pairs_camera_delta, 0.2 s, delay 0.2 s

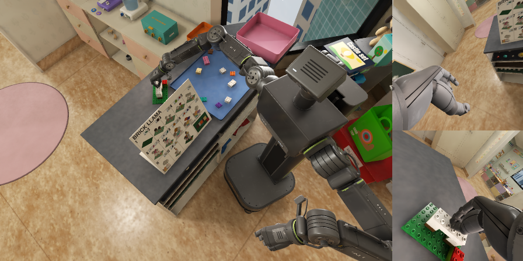R -232 -272 1354, 5 45 89, -99 11 0, 0, tips 13 35 104, 20 41 105, 6 42 105, -8 34 55, -18 33 50. L 225 327 714, 6 44 90, 98 -21 4, 30, tips 13 -10 104, 12 -69 105, 5 -37 63, -8 -34 55, -17 -32 50. Base. Camera 1157, -6 -45 -89

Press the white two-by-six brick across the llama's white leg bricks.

R: position x=+2 y=+6 z=+12 rotation rx=+0.1 ry=-0.3 rz=+0.2 thumb thumb_x=+1 thumb_y=+7 thumb_z=-2 index index_x=-1 index_y=-4 index_z=-1 middle middle_x=-1 middle_y=-3 middle_z=-1 ring ring_x=+0 ring_y=+0 ring_z=-3 little little_x=+0 little_y=+0 little_z=-3 | L: position x=+2 y=+1 z=-1 grip=+1 thumb thumb_x=-1 thumb_y=+0 thumb_z=+1 index index_x=+0 index_y=+0 index_z=+0 middle middle_x=+0 middle_y=+0 middle_z=+0 ring ring_x=+0 ring_y=+0 ring_z=-1 little little_x=+0 little_y=+0 little_z=+0 | base forward=+0 left=+0 turn_left=+0.0
